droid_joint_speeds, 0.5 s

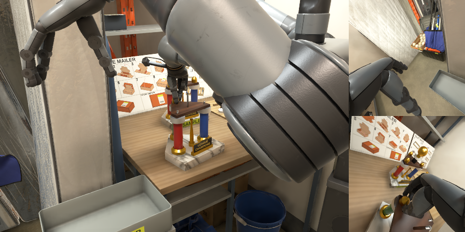R joints 111 43 -95 119 92 -101 154, 486 -36 196, 0 -1 -100, 49 -87 1, 19, tips 10 28 123, 25 65 124, 6 62 124, -14 43 56. L joints 100 146 -60 123 -84 101 -132, 291 440 408, 0 -1 -100, -64 -77 1, 96, tips 17 13 122, 29 -106 123, 6 -107 125, -18 -107 121. Torso joints 602. Base. Camera -139 667 509, 62 -69 -38, -75 -66 -3

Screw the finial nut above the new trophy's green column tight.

[0.01, 0.00, 0.00, 0.01, 0.00, 0.00, 0.00, 0.57, 0.009, -0.026, 0.000, 0.001, 0.016, 0.000, 0.000, 0.025, 0.000, 0.000, -0.007, 0.016, 0.00, 0.00, 0.00, 0.00, 0.00, 0.00, 0.00, 0.00, 0.000, 0.000, 0.000, 0.000, 0.000, 0.000, 0.000, 0.000, 0.000, 0.000, 0.000, 0.000, 0.000, 0.000, 0.000, 0.000]
